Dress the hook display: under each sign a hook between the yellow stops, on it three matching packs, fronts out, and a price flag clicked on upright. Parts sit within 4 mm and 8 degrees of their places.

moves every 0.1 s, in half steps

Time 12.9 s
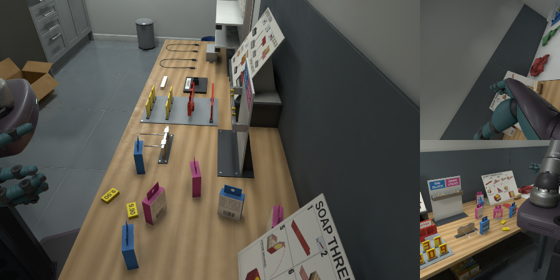C539 R432569325584484551552499414096t515488623i521606624m504606625r487607622l472604602e375497346

hold
Rm500498500
Ri498500500m500481499r500489501l500498501
Ri496500500m500456485r500458494l502476507
Ri495500500m502445462r502437467l506446496
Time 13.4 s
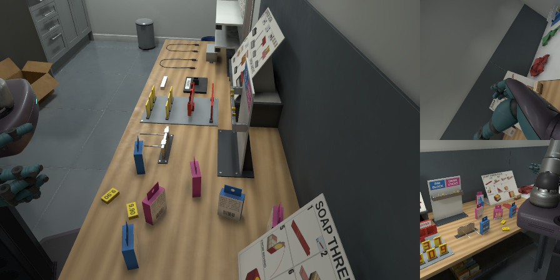C539 R432569325584484551552499414086t515488623i518605624m504572617r487577620l473589608e375497346

Rm502459456r503450448l507439468
Ri498500500m502483469r502477457l505462455
Rl501489465
Rm500499494l500500486
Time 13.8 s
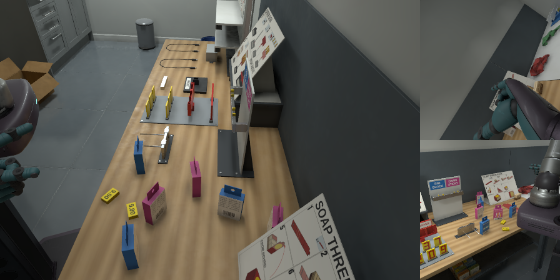C539 R432569325584484551552499414072t515488623i516605624m506544578r490539571l478538564e375497346

Rt500501500i500499500m500500496r500501495l500501494
R506500510498496504500t500512501i500489501m500500497
R518500524494488509500t500514501i500488501
R531500542491478515500t500515501i500485501
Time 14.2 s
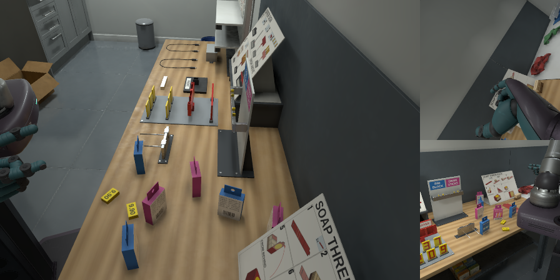C539 R434569327583488555555499417054t515500624i516594625m506544575r490540566l478539560e375496347

R540500557487470520500t500513500i500486500
R548500569485466526500t500513500i500487500
R551502574484464527500t500513500i500488500
R551502579482466528500t500511500i500488500
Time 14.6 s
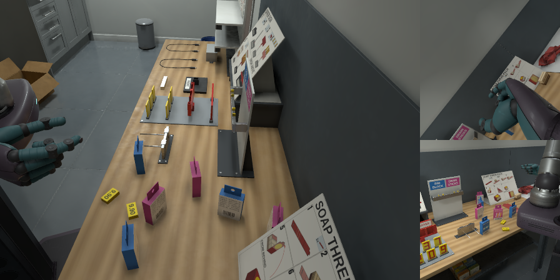C539 R442570339571504571571501429030t515516624i516577625m506544575r490540566l478539560e376492356

R551504582479466527500t500509500i500495500
R550506589477466528500t500507500i500495500
R548508593477468528500t500502500i499497500
R545510599476470529500t500499500i500499500
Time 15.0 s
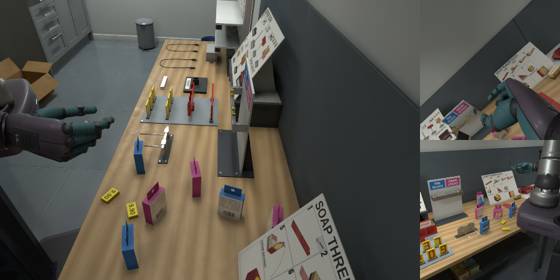C539 R450572355553524581583506444020t515523624i515571625m506544574r490540566l478539560e376488367

R543512603473470529500t501509498i501490498m500500498r500500498l501500498
R540514607470472528500t500501500i500498500m500500499r500500499l501500500
R537518609469474526500t500508498i500492498m500500499r500500499l500500499
R533522611468476524500t499497501i499504501m500500501r500500501l500500501
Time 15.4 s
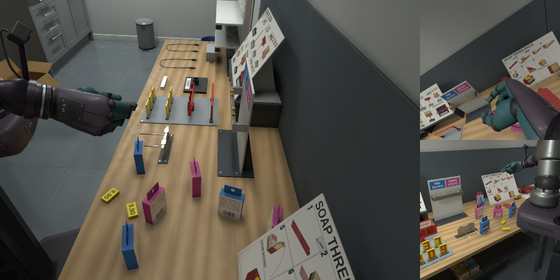C539 R456576374533545583590512457011t515528623i516565624m506544573r490540565l479539559e372485378

R531528615466478526500
R528534617463480523500
R524538619460482523500
R519544618458482519500
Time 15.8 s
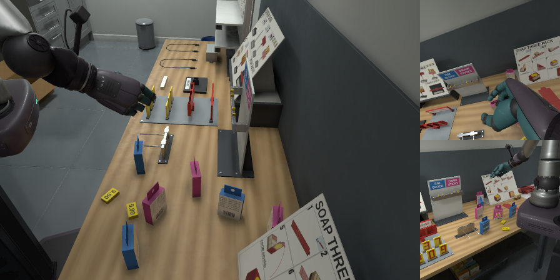C539 R460583394515566573592517465017t515524625i515570626m506544574r490540566l479539560e368484384

R516550617458484516500
R512554610458486512500
R510556600460488508500
R507554587463490504500
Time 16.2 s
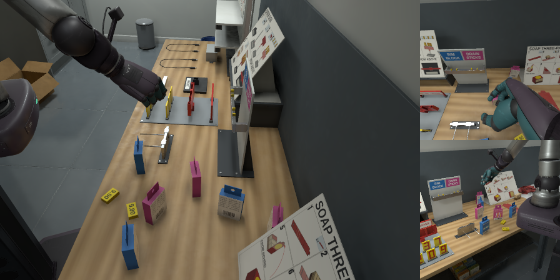C539 R462593412504583556594516469017t515524625i515570626m506544574r490540566l479539560e371484386

R504546571471492502500
R501538556477494500500
R501532544483496499500
R501530539485496498500
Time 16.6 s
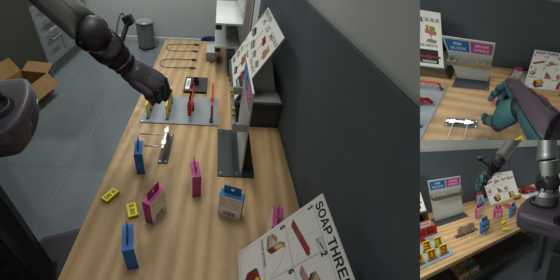C539 R463601421502590544595512471017t515524625i515570626m506544574r490540566l479539560e378485391

R500532538485496498500
R499536540482496497500
R498546550478494495500
R497554560474492492500
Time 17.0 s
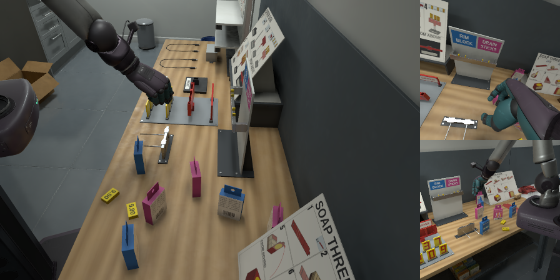C539 R463608428502594534596507473017t515524625i515570626m506544574r490540566l479539560e382487403

R497564568471490492500
R495580576468488487500
R492594582466486483500
R489608585467484481500
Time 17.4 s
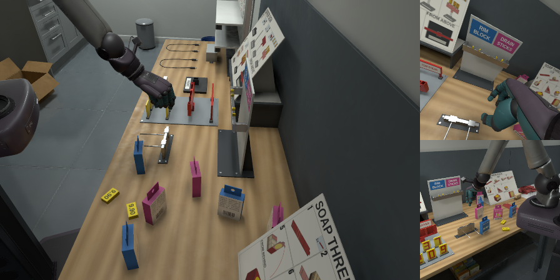C539 R463622441508598516598496479017t515524625i515570626m506544574r490540566l479539560e385496427

R488612583471482480500
R486612577476480480500e525602616
R487604569480480479500e519600599
R489586554485484483500
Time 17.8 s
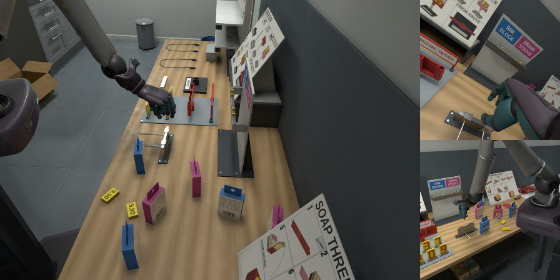C539 R462641454518598502598482492017t515524625i515570626m506544574r490540566l479539560e389513449

R492562536490488487500
R495534519
R495516508498496497500
hold
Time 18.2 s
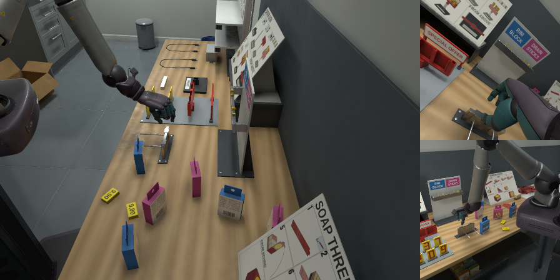C539 R461647458522597499597478497017t515524625i515570626m506544574r490540566l479539560e389522456

hold
hold
R501498497
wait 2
R500496496
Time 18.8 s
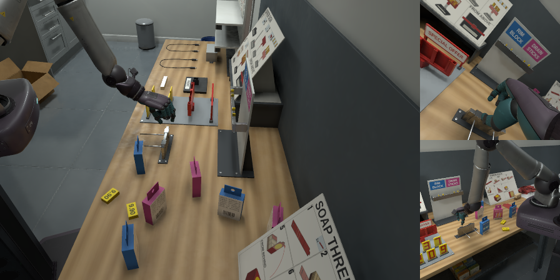C539 R461647458522597499597478497017t515524625i515570626m506544574r490540566l479539560e389522456

hold
hold
hold
R499514491499498503500t501501500i500499500
R499530487499496503500
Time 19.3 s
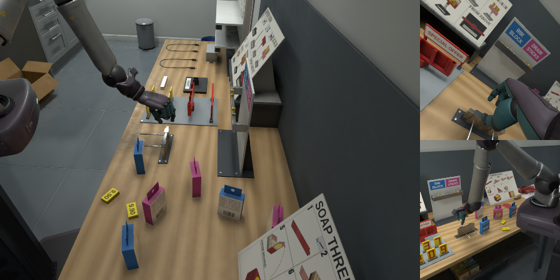C539 R461648458522598499597478498017t515524625i515570626m506544574r490540566l479539560e390522456

R499546487t500501500
R497550492501498502500t500504500i500495500
R497548495t500505499i500495499r500500499l500500499
R498542497t500503500i500496500r501500500
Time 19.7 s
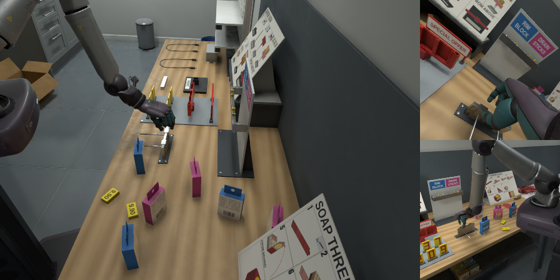C539 R461656456521598500598479499012t515528624i515566625m506544574r490540566l479539560e395528457

R498528497t500505499i500495499r500500499
Rt500499500i500501500r500500501
Rt500499500i500501500l500500501
Ri500497501
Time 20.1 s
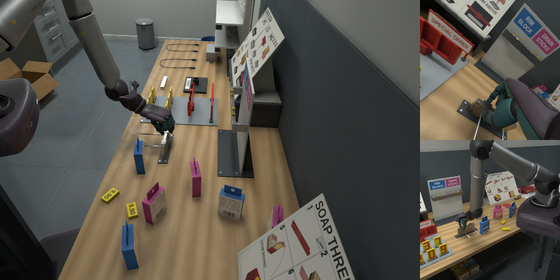C539 R461660456521598500598479499010t515529624i516564625m506544574r490540566l478539559e397531458

Ri500497500
Ri500495500
Ri501494500r500500499
Ri500495500
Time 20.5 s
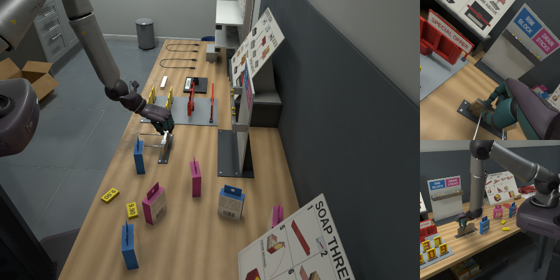C539 R461660456521598500598479499008t515529624i516560626m506544574r490540567l478539560e397531458

Rt500502500i500497499
Rt501507499i501494497m500500498r500500498l501500498
Rt501512497i502489495m500500497r500500497
Rt501513496i502487495m500500497r500500497l501501497
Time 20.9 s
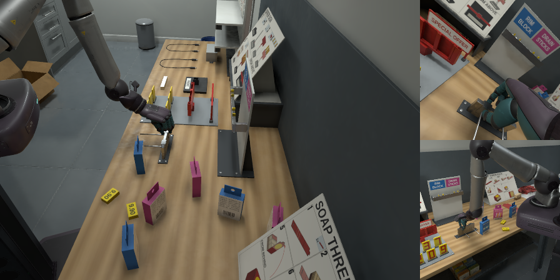C539 R461660456521598500598479499005t516531624i516559625m506544572r490540564l479539558e397531458

Rt500513496i502486495m500500497r500500497
Rm500500497r500500497l501500497
Rt501512497m500500497r500500497l500500498
Rm500500497r500500497l500500498
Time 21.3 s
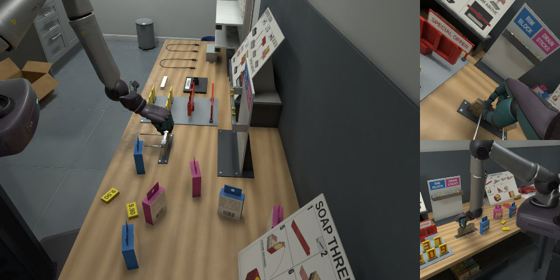C539 R461660456521598500598479499005t515532624i516559625m506544569r490540560l479540555e397531458

Rm500500497r500501497l500500498
hold
Rm500500497r500501498l500501498
hold
R497498499
Rm500501498r499501499l500501499
hold
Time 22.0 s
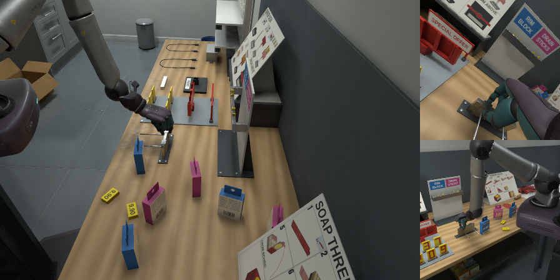C539 R461660456521598500598479499005t515532624i516559625m506544564r490541557l478541552e397531458

hold
R498472497r500501499
R498446497
R499422498
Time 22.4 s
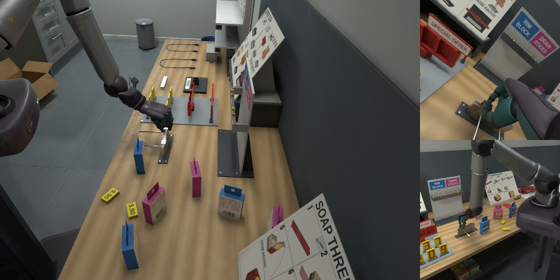C539 R461656456521598500598479499005t515532624i516559625m506545563r490542556l478542551e395528457

R503414498
R519414500
R540414501
R569418505
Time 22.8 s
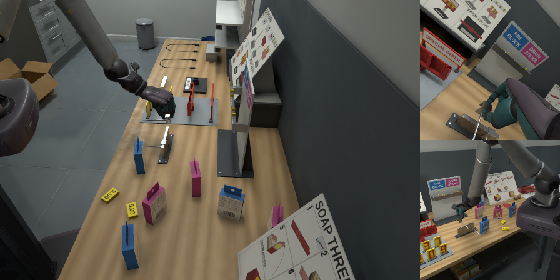C539 R465640457521598500598479499005t515531624i516558625m506545563r490543556l478542551e390517452

R591420507
R607424509
R613424508
R613424508
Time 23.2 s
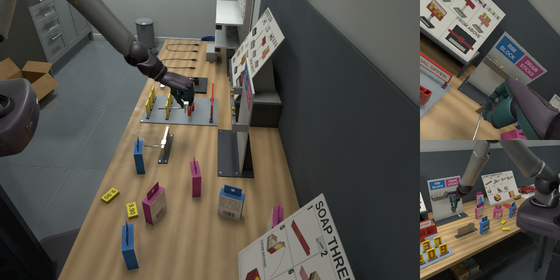C539 R483627458520598500598480499005t515531624i516558625m506545563r490543556l478542551e388515451

R611422509
R611422511
R611422511
R611430509
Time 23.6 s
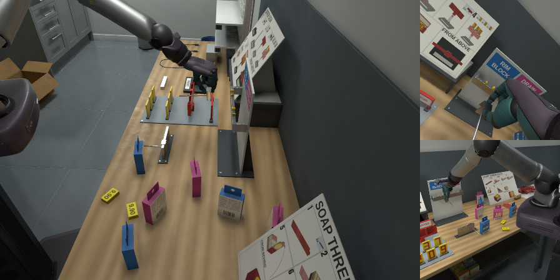C539 R503614461520598500598480499005t515531624i516558625m506545563r490543556l478542551e386527461

R607442506
R590468501
R567490501
R538502497
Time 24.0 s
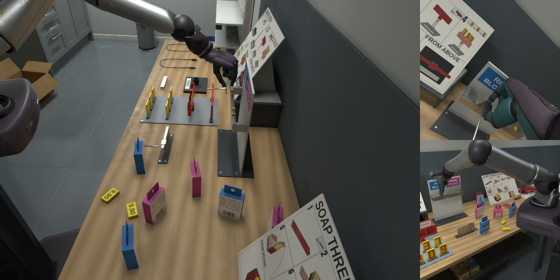C539 R518609461520598500598480499005t515531624i516558625m506545563r490543556l478542551e395535461

R520502497
Rt501513496i502487496
hold
R501498497
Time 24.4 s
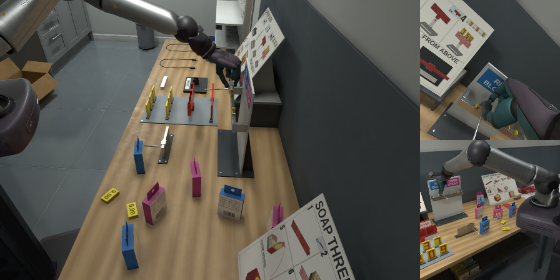C539 R519610461521598500598479499005t515531624i516558625m506545563r490543556l478542551e398537461

hold
hold
R504502495501500509500
R510508494502502515500
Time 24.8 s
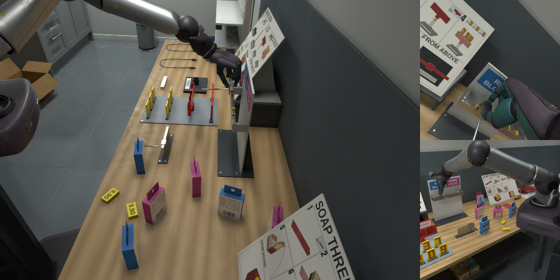C539 R520610462520598500598480499005t515531624i516558625m506545563r490543556l478542551e398537461

R512518493
R509528495503502508500
R503530498
R499530498501500502500
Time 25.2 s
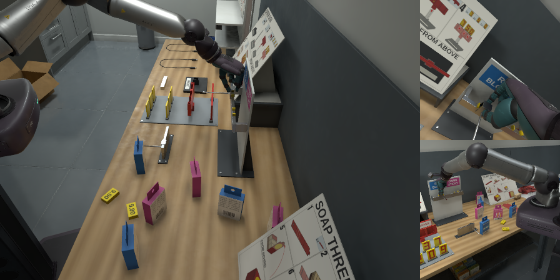C539 R521615461513599501599487498005t515531624i516558625m506545563r490543556l478542551e402540460

R498530497
R498528497
R498518497
hold
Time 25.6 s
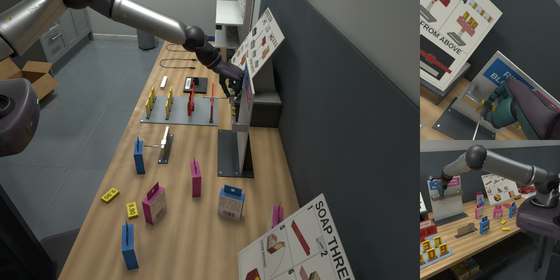C539 R521619461513599501599487498005t515531624i516558625m506545563r490543556l478542551e404542460

hold
Rt502514495i502488495
hold
Rt502510497i502491497
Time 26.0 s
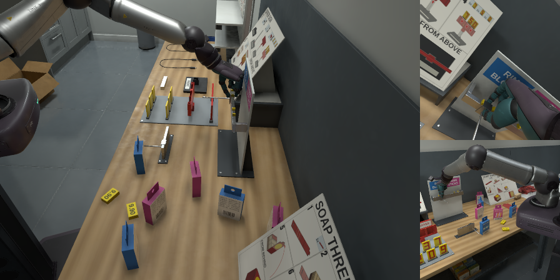C539 R521619461513599501599487498005t515532624i516558625m506545563r490543556l478542551e404542460

Rt500503499i500497499
Rt500499500i500501500
R499496498t499497500i499503500
Rt500495500i500505500
Rt500494500i499508500m500498503r500500503l500499501
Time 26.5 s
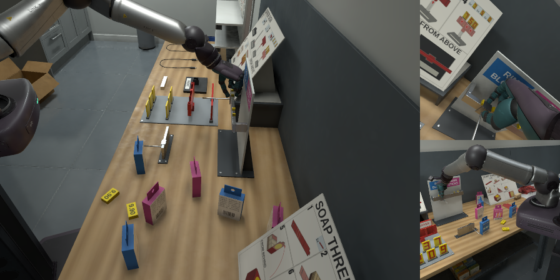C539 R521619461513599501599487498010t515528624i516561625m506545563r490543556l478542551e404542460

Rt500498500i499506500m500499504r500499504l501497503
Rm500499507r500498507l501498505
R498494497m500500504r500499504l500499503
R500472496r500500504l500500502e494498501
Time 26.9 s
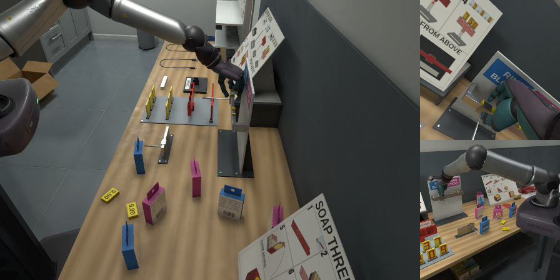C539 R521619461513599501599487498015t515526624i515568625m507543569r490541562l479539556e404542460

R494450494t500497500i500502500m500500502r500500502l500500502
R462462484501500497500r500500502
R422492473i500502500m500500502r500500502l501500502
R390528467500500496500m500500502
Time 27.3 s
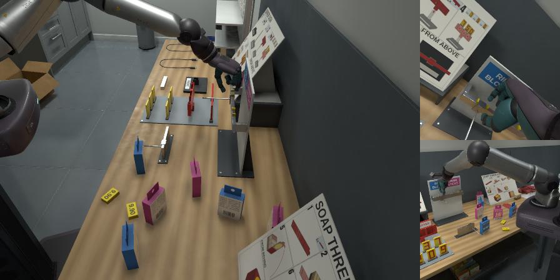C539 R516614459514599501599486498018t515523624i515570625m507543571r490541565l478539558e398535460

R380544466500500496500m500500502r500499501l500500502
R386552465498500497500m500500502r500499501l500500501
R394554462498500497500m500500502
R398556460
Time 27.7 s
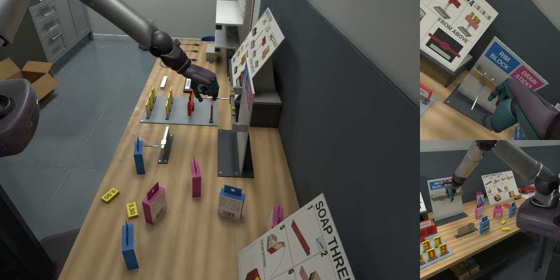C539 R497622454517599501599483498018t515523624i515570625m507543573r490540566l479539559e393520453

R393556460498500497500
R390560460500498496500
R389568461500496496500
R394572458500498496500
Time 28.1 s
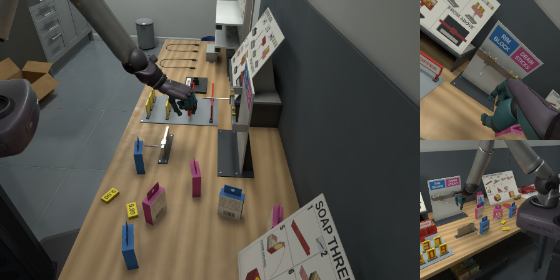C539 R481631448519598499598481498018t515523624i515570625m507543574r490540566l479539559e401509436

R400574456500498496500
R414566459
R433554464501500497500
R456536475
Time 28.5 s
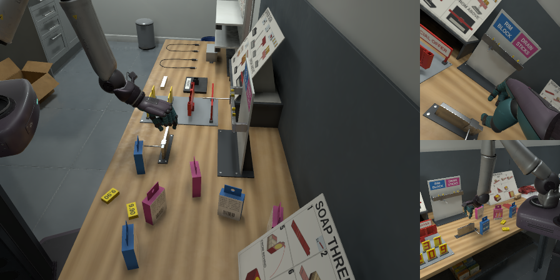C539 R465643441522598499598478499018t515523624i515570625m507543574r490540566l479539559e407514436

R476520484
R488508491
hold
hold
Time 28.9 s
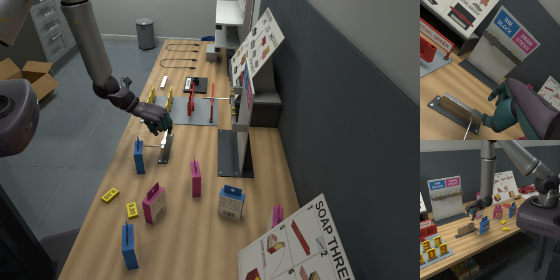C539 R460647439523597499597477499018t515523624i515570625m507543574r490540566l479539559e409516437

hold
R499518498i500499500
R497538499501500502500t500504500i501495499r500500499
R497552499t500502500i500498500r500501500
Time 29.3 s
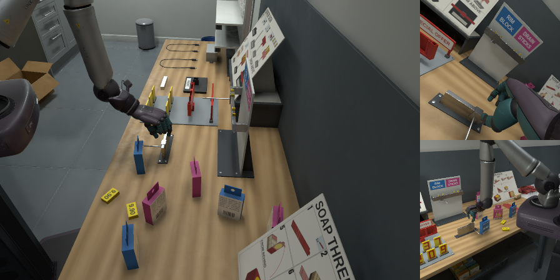C539 R460651439522598500598478499016t515525624i515568625m507543574r490540566l479539559e410518438

R497550499501500502500t500504499i500496499r500500499
R496546498t500503500i500497500r500500501
R498538497
R499526498t500502501
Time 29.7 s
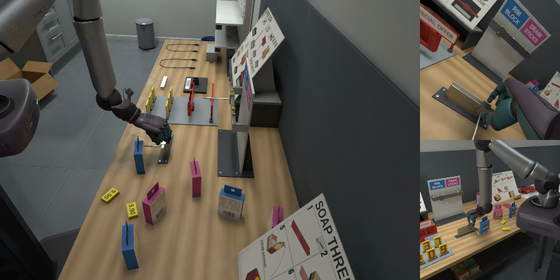C539 R460658439521598500598479499011t515528624i515565625m507543574r490540566l479539559e415526441

Rt500503499i500497499r500500499
Rt500499500i500501500r500500499
Rt500504499i500496499m500500499
Rt500502501i500499501m500500501
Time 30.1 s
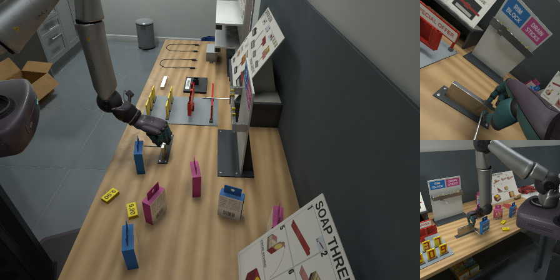C539 R460660439521598500598479499008t515531624i515563624m507543573r490540566l479539559e416528442

Ri500498501
Rt500502501i500503501
Rt500504500
Rt500505500
